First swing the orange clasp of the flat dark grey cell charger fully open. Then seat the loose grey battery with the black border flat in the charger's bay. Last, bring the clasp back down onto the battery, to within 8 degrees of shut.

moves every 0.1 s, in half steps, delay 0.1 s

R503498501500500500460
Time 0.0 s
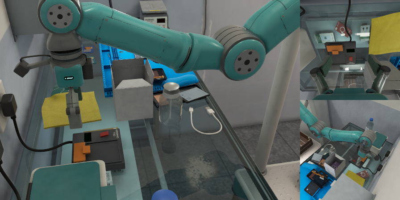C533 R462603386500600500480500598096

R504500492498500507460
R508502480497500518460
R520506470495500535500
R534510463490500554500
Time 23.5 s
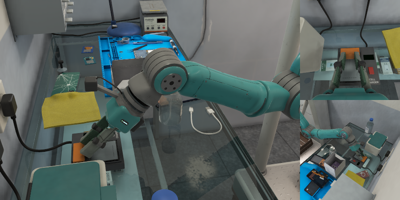C533 R470614373430570486480500598024

hold
R500496500
hold
hold
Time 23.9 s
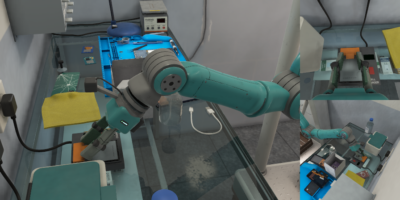C533 R470615373431571486480500598036

hold
R511486503500500500540
R523474505499500498540
R530460507501500496540
R532448506502500493540
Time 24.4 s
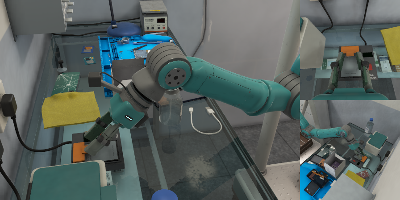C533 R473611374431571486480500598036

R527452506502500493540
R518462504502500493540
R511476503501500496530
R509486501501500497500
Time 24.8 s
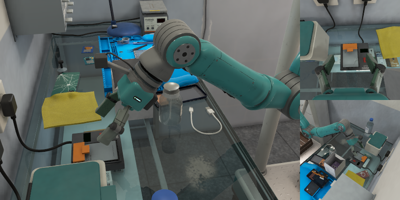C533 R478602375435575487480500598093

R504492501
hold
hold
hold
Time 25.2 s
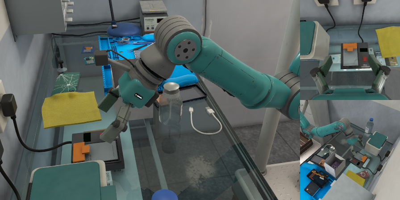C533 R479601375435575487480500598096

hold
hold
hold
hold
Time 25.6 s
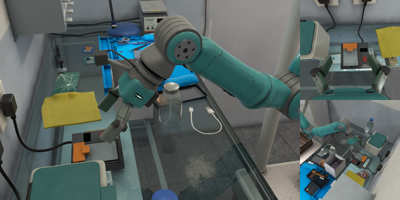C533 R479601375435575487480500598096

hold
hold
hold
hold
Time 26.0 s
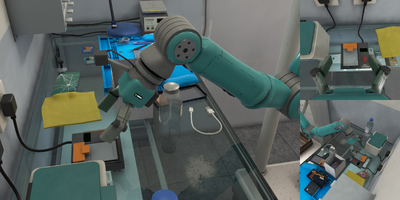C533 R479601375435575487480500598096

done
